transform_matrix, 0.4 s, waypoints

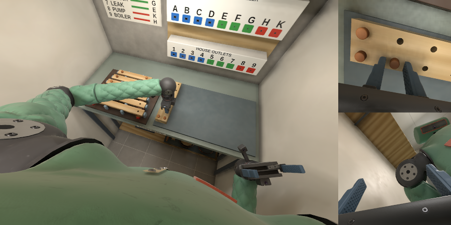R 270 -245 1220, -19 5 98, -39 91 -12, 110. L 561 176 914, 0 0 -100, 100 0 0, 32. Base. Camera 122 24 1631, 50 16 -85, 31 -95 0
right matrix: 0.901 -0.387 -0.194 0.270 0.403 0.914 0.049 -0.245 0.159 -0.122 0.980 1.220; gripper: 0.110
left matrix: 0.004 1.000 -0.004 0.561 1.000 -0.004 -0.002 0.176 -0.002 -0.004 -1.000 0.914; gripper: 0.032
base: 0.000 0.000 0.000

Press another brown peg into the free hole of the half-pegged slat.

right matrix: 0.901 -0.387 -0.195 0.270 0.403 0.914 0.050 -0.245 0.159 -0.123 0.980 1.220
left matrix: 0.004 1.000 0.003 0.561 1.000 -0.004 0.000 0.176 0.000 0.003 -1.000 0.915; gripper: 0.000
